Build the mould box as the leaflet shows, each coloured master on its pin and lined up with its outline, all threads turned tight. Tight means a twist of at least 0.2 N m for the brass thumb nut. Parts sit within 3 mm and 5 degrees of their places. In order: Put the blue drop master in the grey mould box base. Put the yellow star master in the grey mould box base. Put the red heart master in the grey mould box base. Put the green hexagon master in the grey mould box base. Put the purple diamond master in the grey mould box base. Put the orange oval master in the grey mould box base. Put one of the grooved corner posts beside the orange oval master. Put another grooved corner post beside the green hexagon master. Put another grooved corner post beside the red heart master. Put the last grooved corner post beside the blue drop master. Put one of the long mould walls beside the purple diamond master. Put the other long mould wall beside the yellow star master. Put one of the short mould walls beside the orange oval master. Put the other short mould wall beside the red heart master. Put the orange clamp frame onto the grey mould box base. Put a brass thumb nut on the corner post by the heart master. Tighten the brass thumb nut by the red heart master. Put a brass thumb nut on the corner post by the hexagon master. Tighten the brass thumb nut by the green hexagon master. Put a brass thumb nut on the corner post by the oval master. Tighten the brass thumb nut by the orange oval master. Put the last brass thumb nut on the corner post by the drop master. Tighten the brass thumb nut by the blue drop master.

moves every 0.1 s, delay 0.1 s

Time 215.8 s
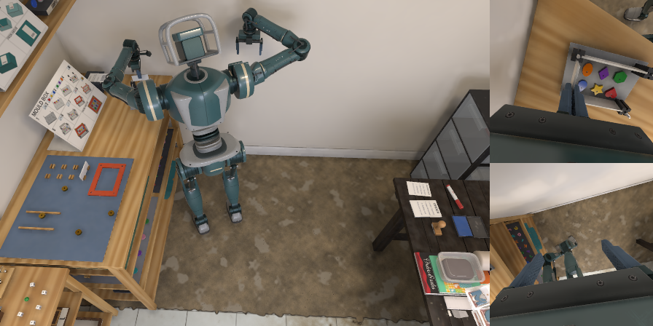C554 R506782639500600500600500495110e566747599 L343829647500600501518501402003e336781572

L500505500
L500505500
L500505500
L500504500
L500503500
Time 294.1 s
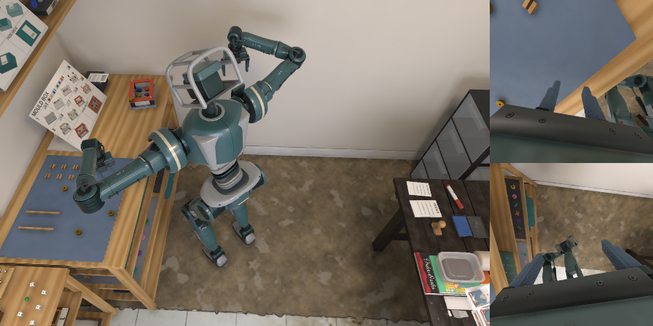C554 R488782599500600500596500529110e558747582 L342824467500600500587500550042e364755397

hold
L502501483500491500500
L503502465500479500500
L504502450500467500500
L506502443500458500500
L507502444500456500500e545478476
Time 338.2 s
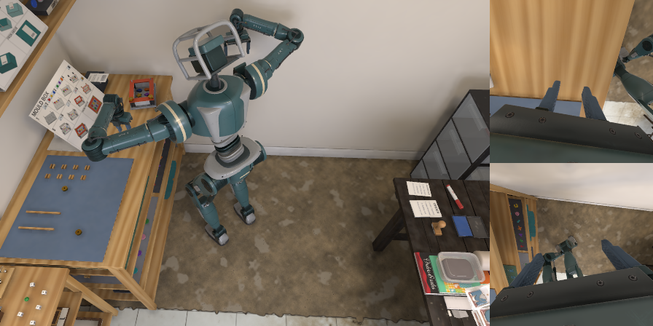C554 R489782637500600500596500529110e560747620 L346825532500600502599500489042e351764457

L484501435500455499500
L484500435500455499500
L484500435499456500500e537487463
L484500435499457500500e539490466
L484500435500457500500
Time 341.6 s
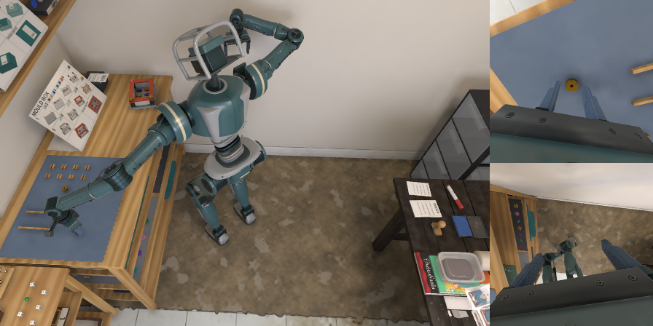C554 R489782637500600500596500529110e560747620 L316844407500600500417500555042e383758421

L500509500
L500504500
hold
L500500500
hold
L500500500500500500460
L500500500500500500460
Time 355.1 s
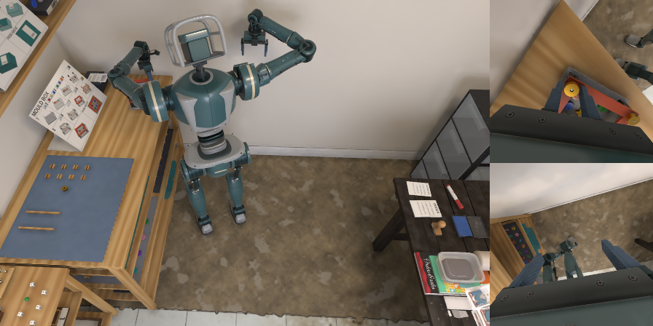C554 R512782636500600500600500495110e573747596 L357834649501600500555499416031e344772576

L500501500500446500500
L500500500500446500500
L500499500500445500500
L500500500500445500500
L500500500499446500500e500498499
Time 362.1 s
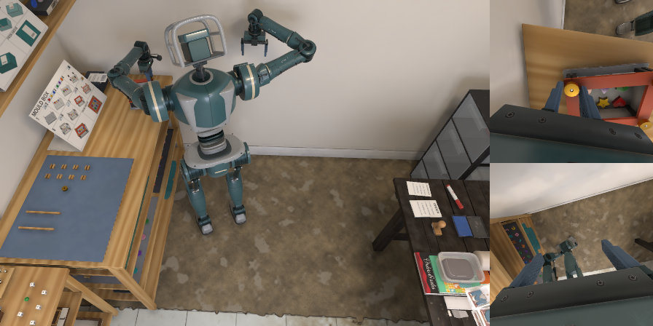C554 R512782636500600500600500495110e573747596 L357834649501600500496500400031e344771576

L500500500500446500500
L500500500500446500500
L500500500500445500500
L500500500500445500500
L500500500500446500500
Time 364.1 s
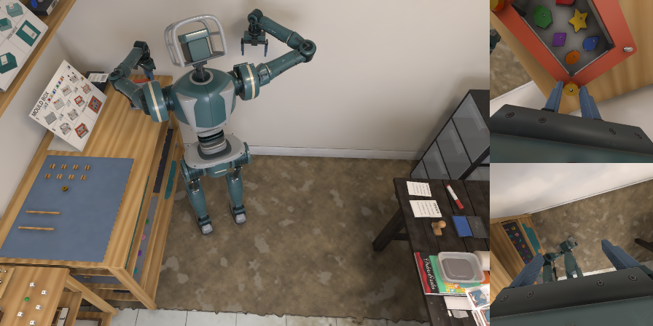C554 R512782636500600500600500495110e573747596 L357834649501600501418501558031e344775575

hold
hold
L500500500499502500491
L500500500500506500500
L500500501500525500500
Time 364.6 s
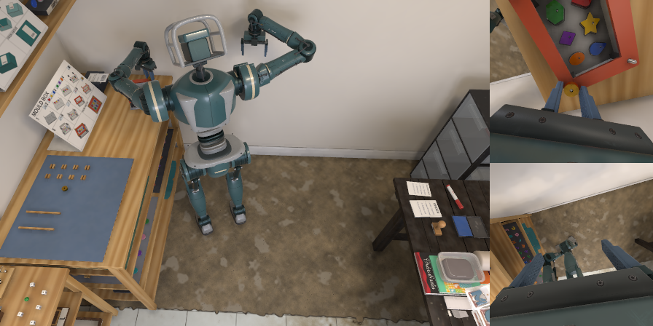C554 R512782636500600500600500495110e573747596 L357834649501600500414501550031e344775575

L500500500500544500500
L500500500500553500500
L500500500500555500496
L500500500501554500500
L500500500501554500500
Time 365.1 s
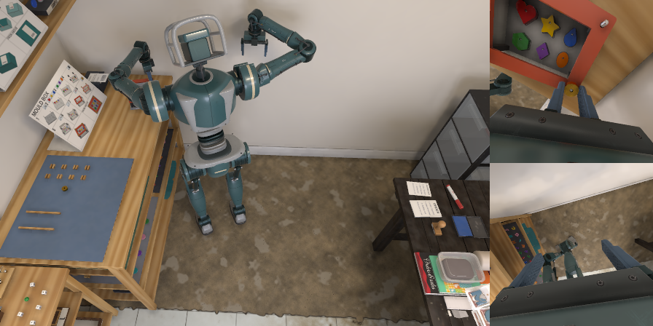C554 R512782636500600500600500495110e573747596 L357834649501600500474501596026e344774576

L500500500500555500500
L500500500500552500500
L500500500500539500500
L500500500500525500500
L500500500500519500500
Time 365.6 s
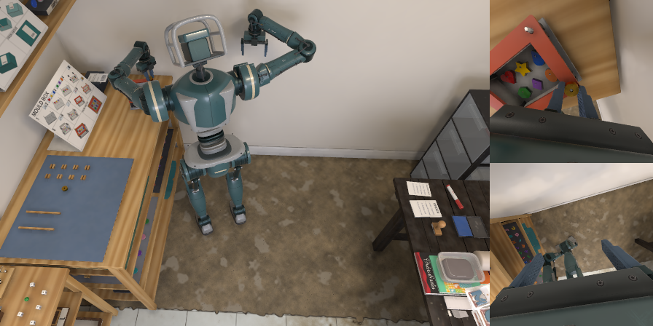C554 R512782636500600500600500495110e573747596 L357834649501600500562499578025e344773576

L500500500500518500500
L500500500500518500500
L500500500500521500500
L500500500500533500500
L500500500501547500500
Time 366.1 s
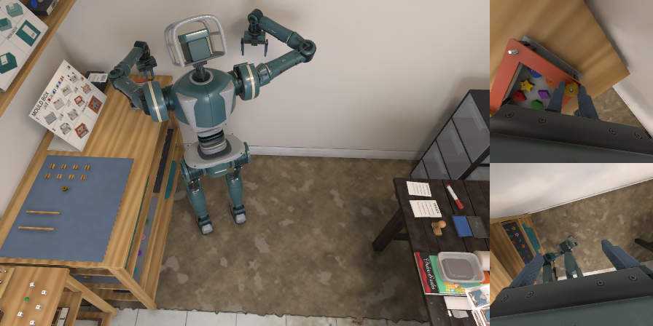C554 R512782636500600500600500495110e573747596 L357834649501600500586499550025e344773576

L500500500501553500500
L500499500500554500500
L500499500500554500500
L500499500500554500500
L500499500500555500500
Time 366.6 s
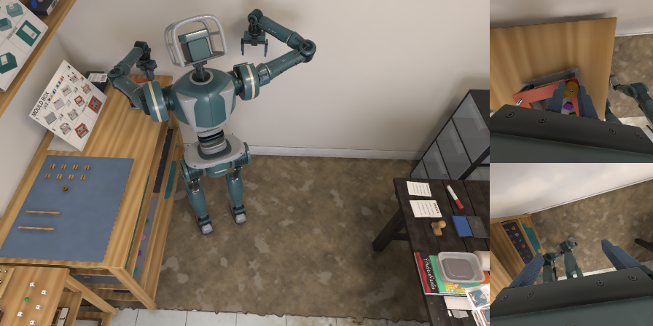C554 R512782636500600500600500495110e573747596 L357834649501600500590499457024e344772576

L500499500500555500500
L500499500500554500500
L500499500500554499500
L500499500500555499500
L500499500501555500500
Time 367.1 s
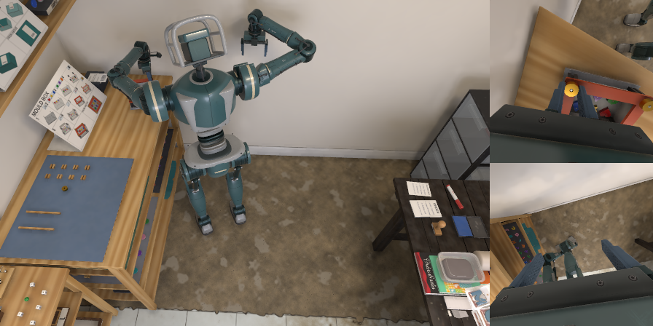C554 R512782636500600500600500495110e573747596 L357834649501600500509500400024e344771576

L500499500501554500500
L500499500500554500500
L500499500500555500500
L500499500501555500500
L500499500501554500500
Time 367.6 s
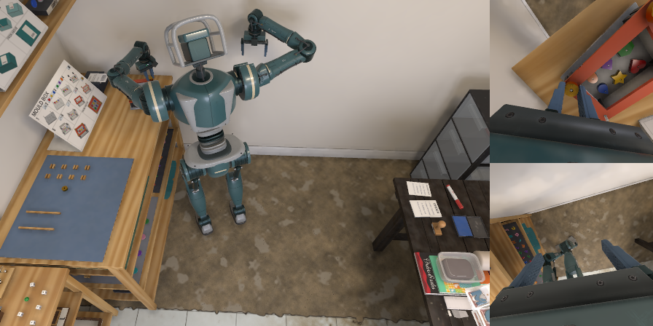C554 R512782636500600500600500495110e573747596 L357834649501600500419501442024e344771576

L500499500500550500506
L500499500500530500500
L500499500500505500500
L500501500500478500500
L500501500500456500500
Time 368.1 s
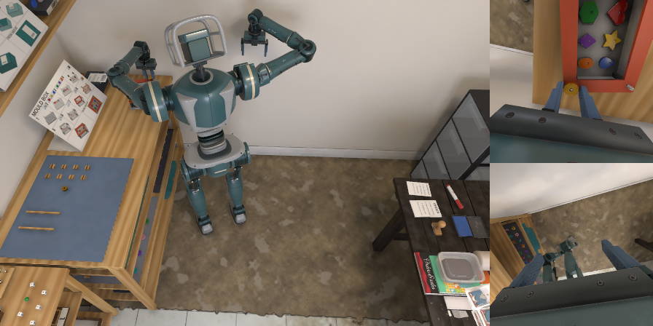C554 R512782636500600500600500495110e573747596 L357833649502600500400502504031e344770576

L500500500500447500500
L500500500499446500500
L500500500499446500500
L500500500500445500500
L500500500500445500500
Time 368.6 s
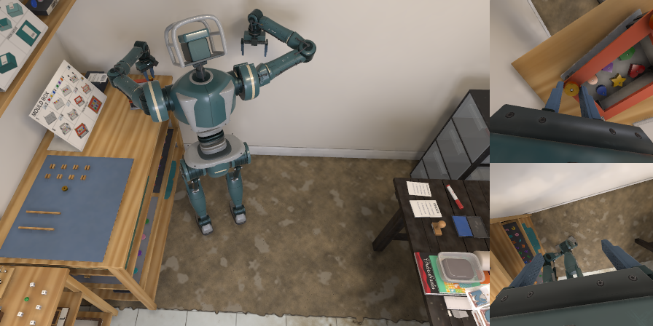C554 R512782636500600500600500495110e573747596 L357834649501600500438501421031e344771576

L500500500500446500500
L500500500500446500500
L500500500500446500500
L500500499500445500500
L500500500500445500500
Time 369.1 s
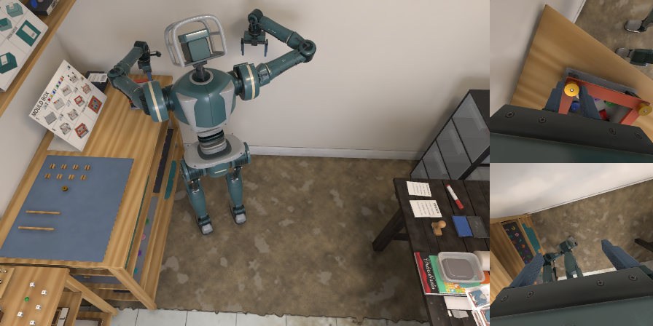C554 R512782636500600500600500495110e573747596 L357834649501600500537500407031e344772576

L500501500500446500500
L500501500500446500500
L500500500500446500500
L500499500500445500500
L500500500500445500500e500498501
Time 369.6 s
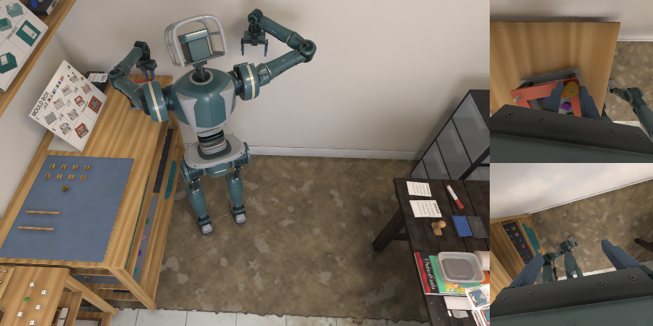C554 R512782636500600500600500495110e573747596 L357834649501600500599499484031e344773575

L500500500499446500500
L500500500500446500500
L501500500500446500500
L500500500500446500500
L500500500500445500500
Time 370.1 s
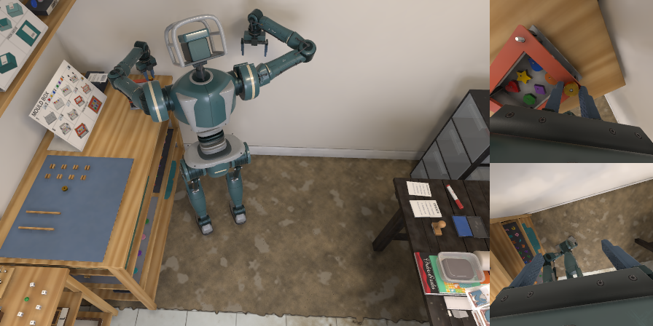C554 R512782636500600500600500495110e573747596 L357834649501600500564499577031e344773576

L500500500500445500500
L500500500499446500500
L500500500499446499500
L500500500500446500500
L500500500500445500500
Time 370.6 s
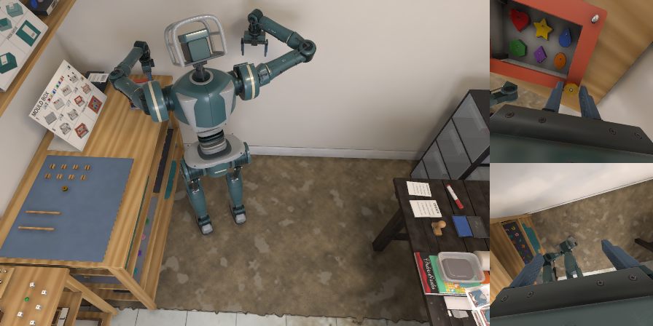C554 R512782636500600500600500495110e573747596 L357834649502600500466501594031e345774576

L500500500500449500500
L500501500500469500500
L500500500500489500500
L500500500
hold
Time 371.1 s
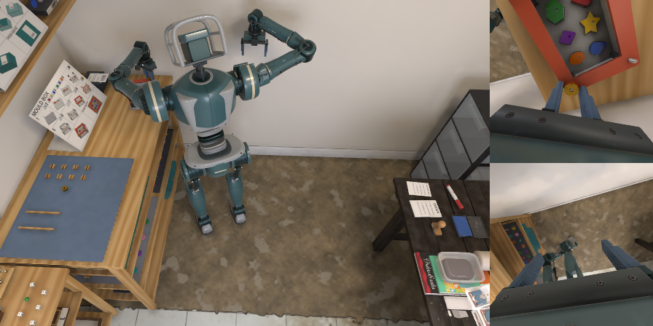C554 R512782636500600500600500495110e573747596 L357834649502600501413501549031e344775575

L500500500500501500492
L500500500500502500500
L500500500500506500500
L500500500500524500500
L500500500500544500500
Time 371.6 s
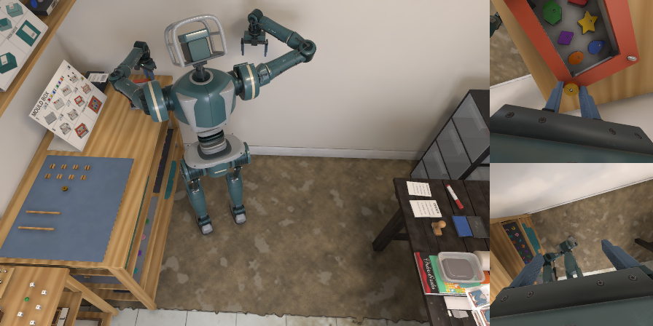C554 R512782636500600500600500495110e573747596 L357834649502600501418501557028e344775575

L500500500500553500500
L500500500500554500500
L500500500501554500497
L500500500501555500500
L500500500500555500500
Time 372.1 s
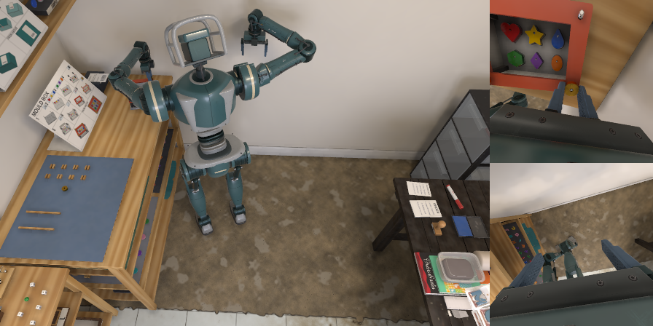C554 R512782636500600500600500495110e573747596 L357834649502600500504500600025e344774575

L500500500500554500500
L500499500501554500500
L500499501501555500500
L500499501501555500500
L500499501501554500500
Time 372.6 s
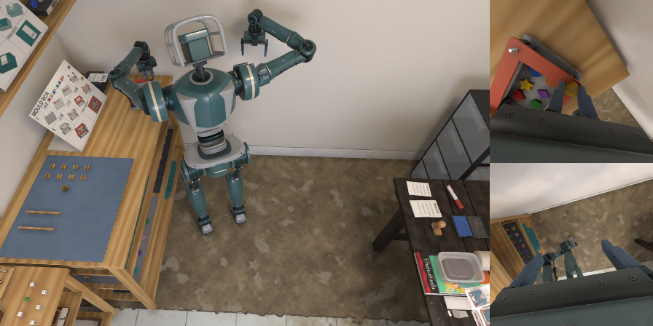C554 R512782636500600500600500495110e573747596 L357834649501600500588499547024e344773576

L500499501501554500500
L500499501501554500500
L500499501501555500500
L500499501500555500500
L500499501500554500500
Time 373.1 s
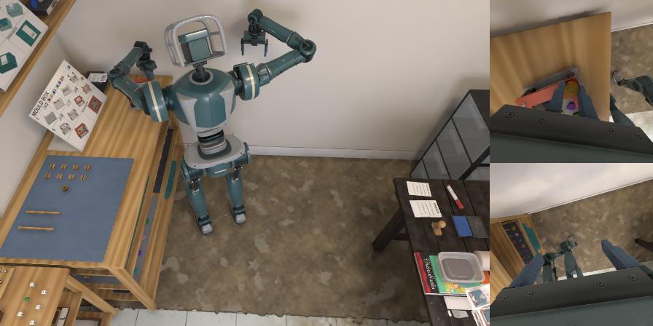C554 R512782636500600500600500495110e573747596 L357834649501600500585499448024e344772576

L500499501501554500500
L500499501501555499500
L500499501501555499500
L500499501501554500500
L500499500501554500500
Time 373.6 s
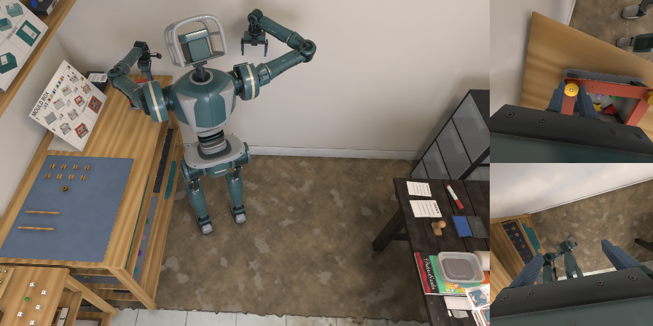C554 R512782636500600500600500495110e573747596 L357834649502600500498500400025e344771576

L500499500500555500500
L500499500500555500500
L500499500501554500500
L500499500501554500500
L500499500500554500500
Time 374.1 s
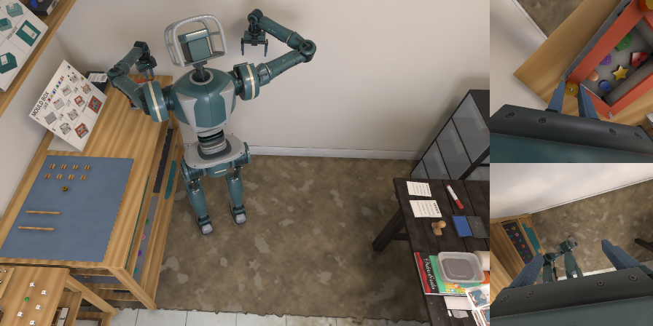C554 R512782636500600500600500495110e573747596 L357834649502600500413502451025e344771576

L500499500500551500506
L500499500500531500500
L500499500500505500500
L500501500500477500500
L500501500500456500500
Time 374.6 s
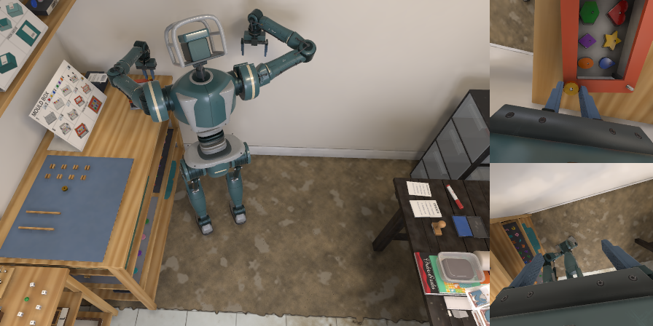C554 R512782636500600500600500495110e573747596 L357833649502600500400502499030e344770576

L500501499500447500500
L500500499500445500500
L500500500499445500500
L500500500499446500500
L500500500500446500500
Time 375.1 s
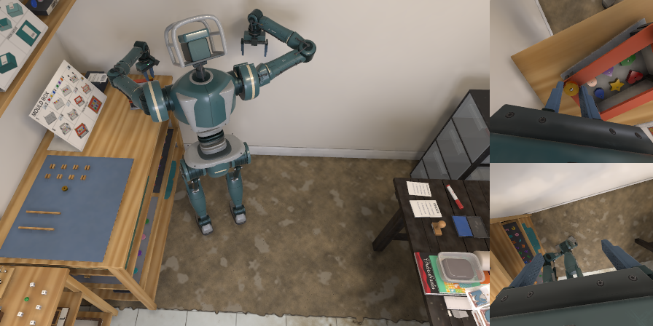C554 R512782636500600500600500495110e573747596 L357834649501600500447501415030e344771576

L500500500500446500500
L500500500500445500500
L500500500500445500500
L500500500500446500500
L500500500500446500500
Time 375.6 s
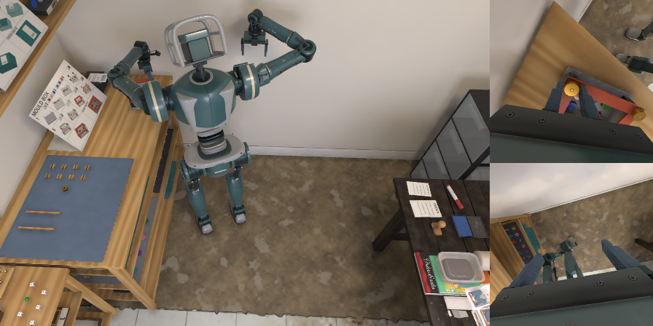C554 R512782636500600500600500495110e573747596 L357834649501600500546500411030e344772576

L500500500500446500500
L500500500500446500500
L500500500500446500500
L500500500500445500500e500498501
L500500500499445500500
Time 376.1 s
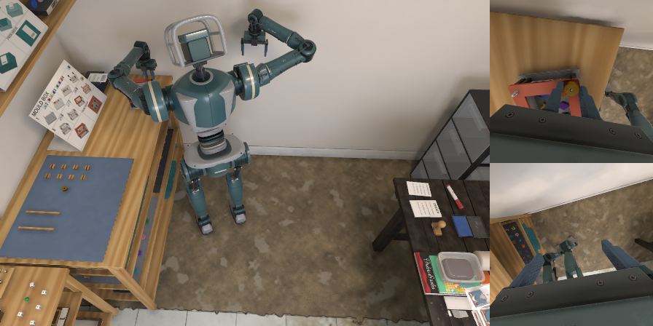C554 R512782636500600500600500495110e573747596 L357834649501600500600499495030e344773575

L500500500500446500500
L501500500500446500500
L500500500500446500500
L500500500500446500500
L500500500500449500500
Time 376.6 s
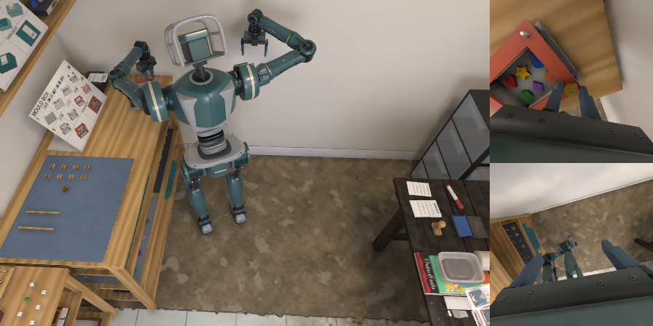C554 R512782636500600500600500495110e573747596 L357834649501600500556499583030e344773576

L500500500499468500500
hold
L500500500500499500500
hold
L500500500500500500490
L500500500500501500500
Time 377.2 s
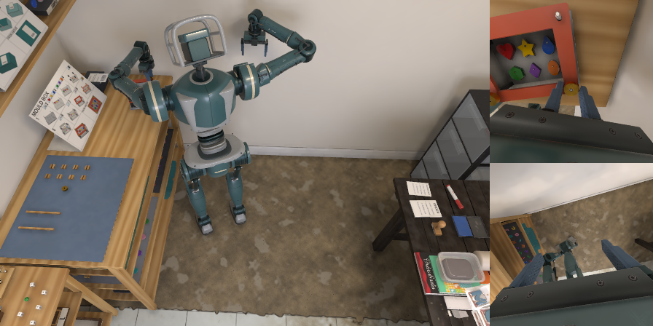C554 R512782636500600500600500495110e573747596 L357834649501600500520500598030e344774576

L500500500500506500500
L500500500500523500500
L500500500501541500500
L500500500501549500493
L500500500500550500500
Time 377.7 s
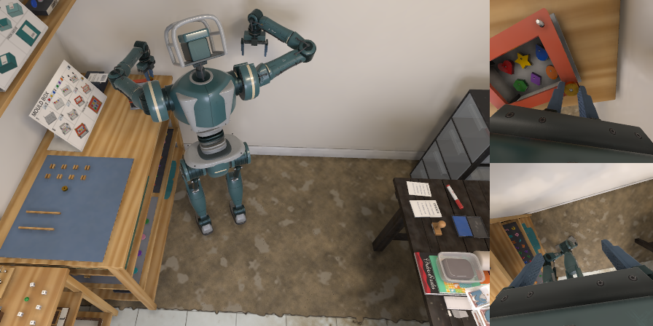C554 R512782636500600500600500495110e573747596 L357834649501600500551499586026e344773575

L500500500500550500504
L500500500500550500500
L500500500500551500500
L500500500500551500500
L500500500500550500500
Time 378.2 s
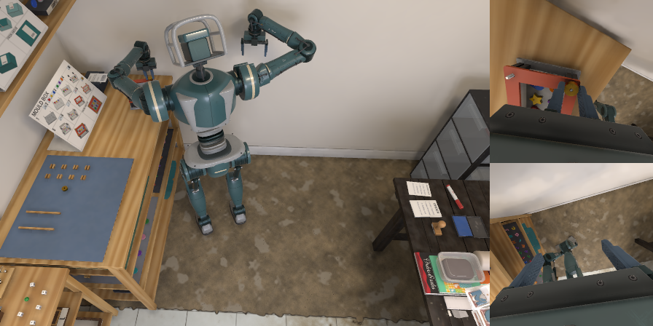C554 R512782636500600500600500495110e573747596 L357834649501600500600499507026e344772576

L500500500500550500500
L500500500500550500500
L500500500500550500500
L500500500500551500500
L500500500500549500500
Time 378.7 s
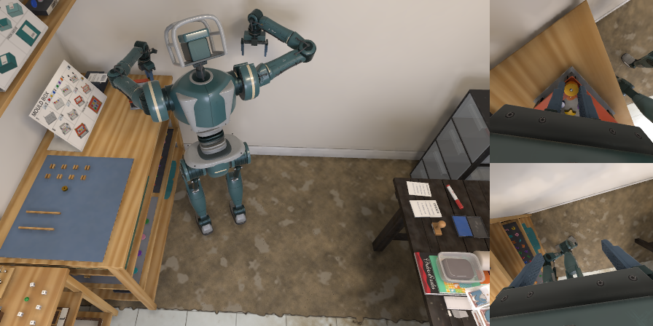C554 R512782636500600500600500495110e573747596 L357834649501600500563499422026e344771576

L500500500500538499500
L499500500500526499500
L499500500500521500500
L499500500500520500500
L500499500500520500500
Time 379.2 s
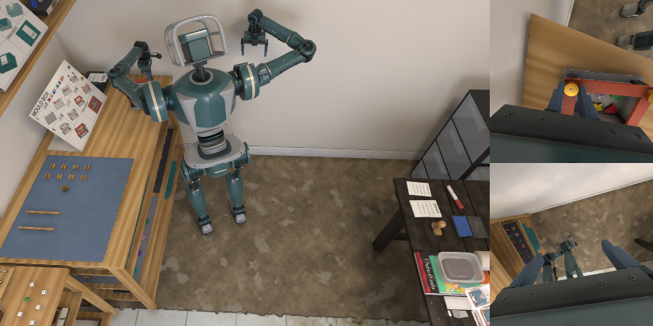C554 R512782636500600500600500495110e573747596 L357834649502600500502500400026e344771576

L500499501501520501500
L500499501501521501500
L499499501500520500500
L499499501500515500500
L499499501501510500500
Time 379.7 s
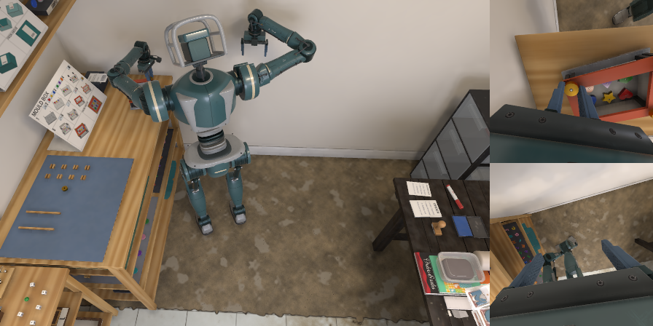C554 R512782636500600500600500495110e573747596 L357834649501600500464500407026e344771576

L500499500501507500500
L500499500500507500500
L500499500500507500500
L501499500500507500500
L501500500500508500500
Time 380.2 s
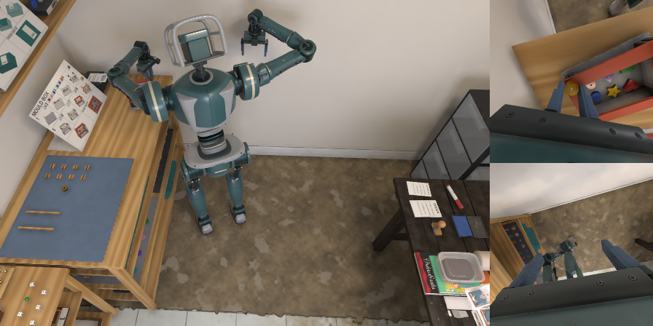C554 R512782636500600500600500495110e573747596 L357834649501600500451501413026e344771576

L500500500500508500500
L500500500500507500500
L500500500500507500500
L500500500500507500500
L500500500500507500500
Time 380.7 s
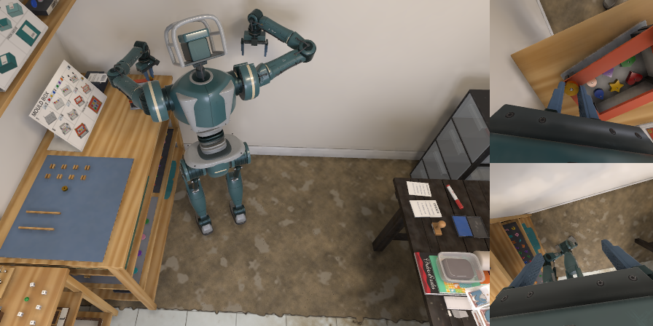C554 R512782636500600500600500495110e573747596 L357834649501600500439501421026e344771576

L500500500500512500500
L500500500500518500500
L500500500500520500500
L500500500500520500504
L500500500500521500500
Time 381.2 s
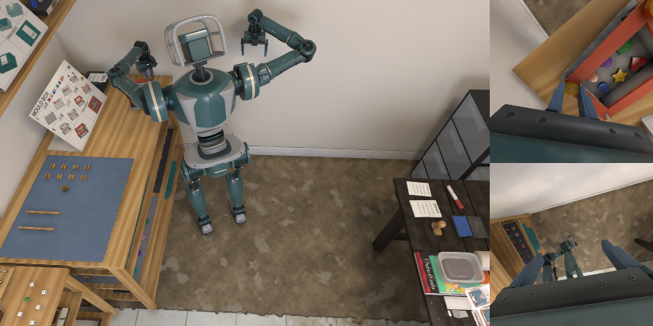C554 R512782636500600500600500495110e573747596 L357834649501600500421501439025e344770576

L500500500500496500500
hold
hold
hold
hold
L500500500500505500500
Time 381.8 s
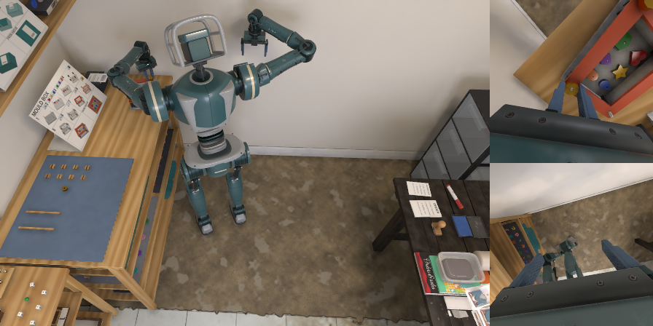C554 R512782636500600500600500495110e573747596 L357834649501600500418501443024e344770576

L500500500500511500500
L500500500500510500500
hold
hold
L500500500500501500510
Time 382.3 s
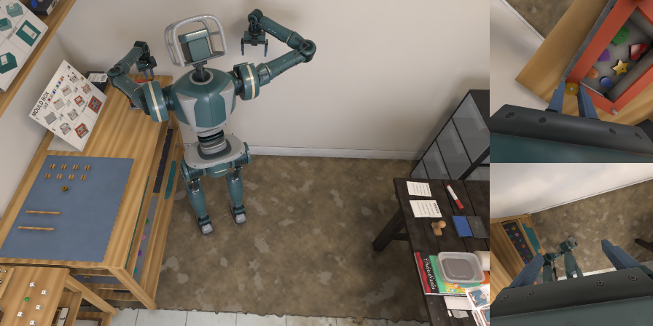C554 R512782636500600500600500495110e573747596 L357834649501600500413501451024e344770576

hold
hold
hold
L500498499
L499490498500499500500
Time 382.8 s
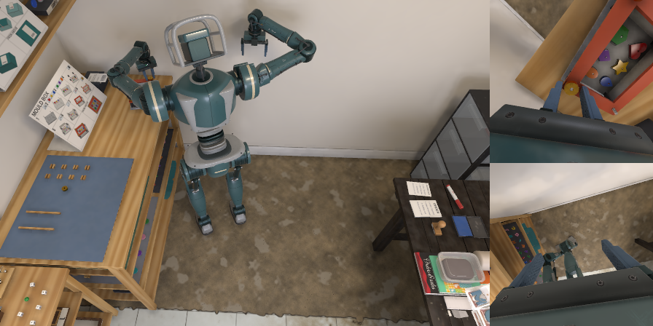C554 R512782636500600500600500495110e573747596 L357834649501600500412501452034e344770576

L496482494500496500508
L488482479500488500500
L478486463500480500500
L469492451500473499500
L466497444500468499500
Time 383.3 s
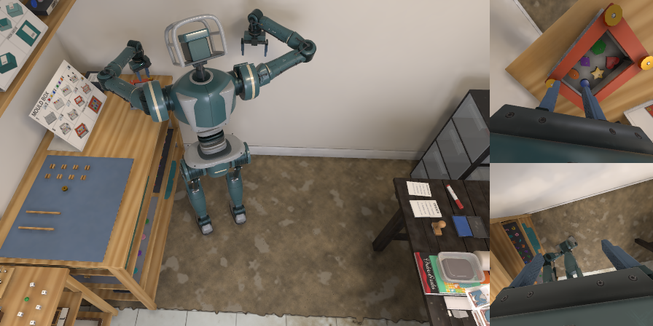C554 R512782636500600500600500495110e573747596 L350826637501600501426501433042e335767567

L465500441500464500500
L465500441500462500500
L466501441500459499500
L466501440500457499500
L467500440500456500500
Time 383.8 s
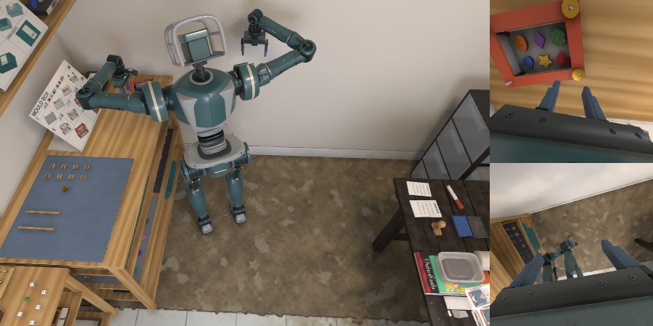C554 R512782636500600500600500495110e573747596 L331825605501600502489502401042e321765533

L468500440499454500500
L469500440500453499500
L469500439500452499500
L470500438500451500500
L472500438499451500500e518488449
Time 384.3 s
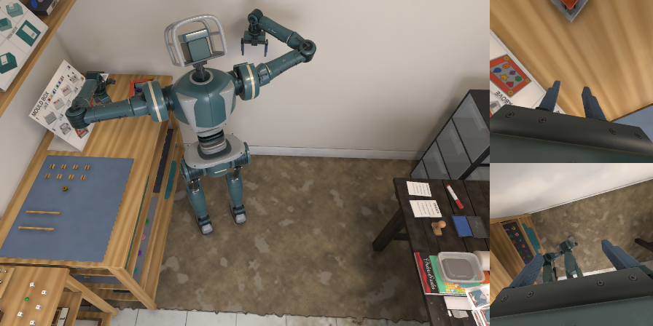C554 R512782636500600500600500494110e573747596 L314825571500600502571502429042e323760500

L473500437499451500500e522490452
L475500436500451500500e525490456
L476501436500452500500e526489461
L477500435500452499500e526492466
L479500435500453499500e526493470
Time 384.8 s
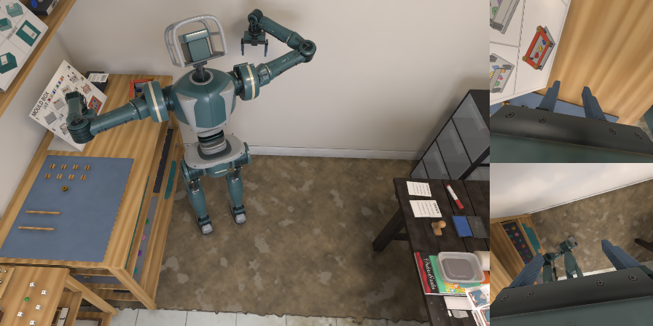C554 R512782636500600500600500495110e573747596 L300826536499600501599501516042e336754474

L481500434500454500500e526492474
L484500434499456500500e525494477
L485500434499458500500e522496481
L486500434500460500500e519497485
L486500433500461500500e516500488
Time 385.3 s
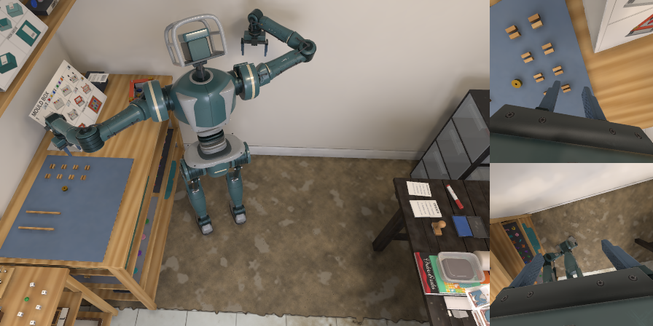C554 R512782636500600500600500495110e573746596 L291826500499600501552500585042e350750460

L486501433499464500500e511501492
L487505436499468500500e505502496
L489511447499474500500e500507499
L491516460500481500500e497511501
L494517478500488500500e496511502
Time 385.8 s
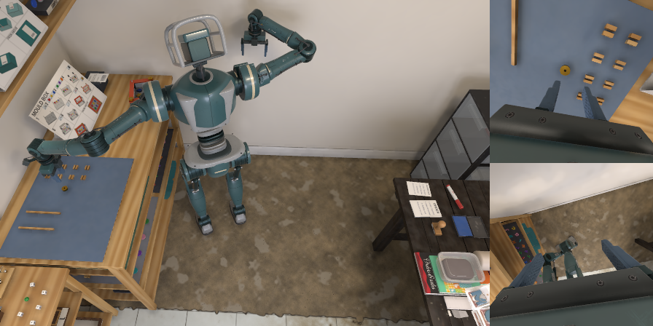C554 R512782636500600500600500495110e573747596 L284829466500600500494500600042e355752456

L498515492499494500500
L500511499
L500507500
L499504500
hold
